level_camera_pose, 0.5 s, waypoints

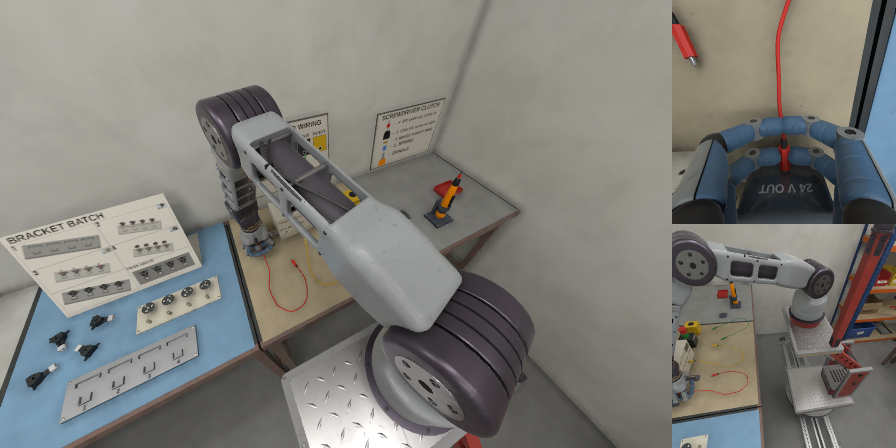R -297 743 506, 0 100 0, -89 0 -46, 0, tips 18 -6 129, 18 4 129, -18 11 129, -18 -11 128. Base. Head -27 49. Camera 773, 0 75 66, 100 0 0
R426686377500600500411500454000t500500500i500500500m500500500r500500500 B500500500 E500500

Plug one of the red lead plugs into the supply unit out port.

R424685379499600501411499454000t501516487i500476479m500475482r500525482
